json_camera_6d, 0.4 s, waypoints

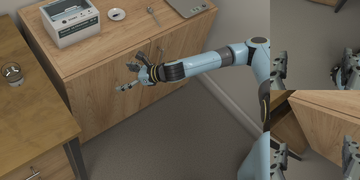R -50 -48 1089, -82 8 57, 35 -73 59, 104. L -140 609 809, -34 20 92, 72 -58 39, 104. Camera 1634, 7 -54 -84
{"right": {"position": [-0.050, -0.048, 1.089], "rotation": [-0.458, -0.683, -0.570, 0.345, -0.727, 0.594], "gripper": 0.104}, "left": {"position": [-0.140, 0.609, 0.809], "rotation": [-0.610, -0.791, -0.050, 0.716, -0.577, 0.393], "gripper": 0.104}}

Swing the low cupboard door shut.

{"done": true}
